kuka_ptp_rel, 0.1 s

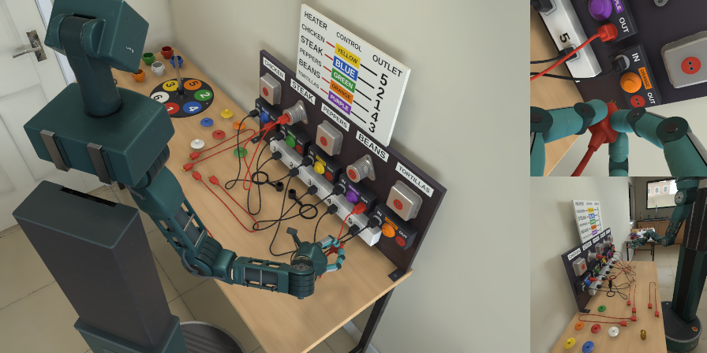R joints 90 14 90 56 -107 -11, 292 -431 236, 83 -46 -31, -24 -80 56, 12, tips 0 -20 151, 1 0 149, -18 10 150. Torso joints 805. Base. Camera -464 -472 1308, 64 22 -73, 34 -94 1

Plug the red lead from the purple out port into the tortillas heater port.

PTP_REL {A1 -1.93, A2 3.23, A3 -2.39, A4 0.10, A5 1.15, A6 2.82}
GRIP(0.5)
SET_thumb({thumb_x 0.0, thumb_y 0.0, thumb_z -1.0})
SET_middle({middle_x 0.0, middle_y 0.0, middle_z -1.1})
